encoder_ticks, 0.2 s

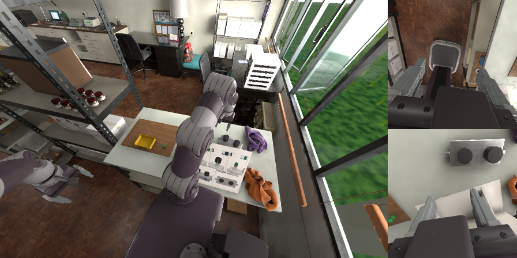R joints 100 36 14 87 0 44 -6, -12 -628 234, 1 2 -100, -100 6 -1, 62. L joints -29 36 0 89 0 55 29, 459 -35 313, 0 0 -100, 0 -100 0, 94. Torso joints 865. Base. Head -69 52. Camera -32 -74 874, 22 -58 -79, -93 -36 0
3181,2456,2204,3041,2053,2548,1978,62,1718,2458,2048,3062,2049,2672,2377,94,865,0,0,2048,1265,2636

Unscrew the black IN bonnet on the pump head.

3203,2537,2195,2965,2049,2548,2061,62,1718,2458,2048,3061,2048,2672,2377,94,865,0,0,2048,1266,2635
